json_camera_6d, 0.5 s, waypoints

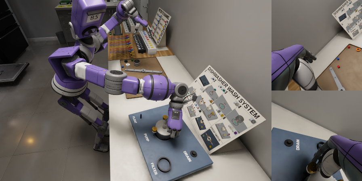R 190 211 701, 0 75 66, -22 64 -73, 0, tips 6 49 118, 23 57 124, 5 53 122, -10 43 55. L 48 -409 1055, 1 75 66, -99 -6 8, 96, tips 15 12 123, 21 -106 124, 4 -106 125, -13 -107 122. Base. Camera 730, -1 -75 -66
{"right": {"position": [0.190, 0.211, 0.701], "rotation": [0.977, 0.141, -0.163, -0.215, 0.643, -0.735], "gripper": 0.000, "thumb": [0.006, 0.049, 0.118], "index": [0.023, 0.057, 0.124], "middle": [0.005, 0.053, 0.122], "ring": [-0.010, 0.043, 0.055]}, "left": {"position": [0.048, -0.409, 1.055], "rotation": [-0.103, 0.662, -0.743, -0.995, -0.063, 0.081], "gripper": 0.096, "thumb": [0.015, 0.012, 0.123], "index": [0.021, -0.106, 0.124], "middle": [0.004, -0.106, 0.125], "ring": [-0.013, -0.107, 0.122]}, "base": [0.000, 0.000, 0.000]}

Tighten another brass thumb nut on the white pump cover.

{"right": {"position": [0.195, 0.208, 0.704], "rotation": [0.983, 0.116, -0.141, -0.182, 0.654, -0.734], "gripper": 0.014, "thumb": [0.012, 0.029, 0.123], "index": [0.025, 0.067, 0.125], "middle": [0.006, 0.067, 0.125], "ring": [-0.010, 0.041, 0.064]}, "left": {"position": [0.049, -0.408, 1.055], "rotation": [-0.103, 0.661, -0.743, -0.995, -0.064, 0.080], "gripper": 0.096, "thumb": [0.015, 0.012, 0.123], "index": [0.021, -0.106, 0.124], "middle": [0.004, -0.106, 0.125], "ring": [-0.013, -0.107, 0.122]}, "base": [0.000, 0.000, 0.000]}
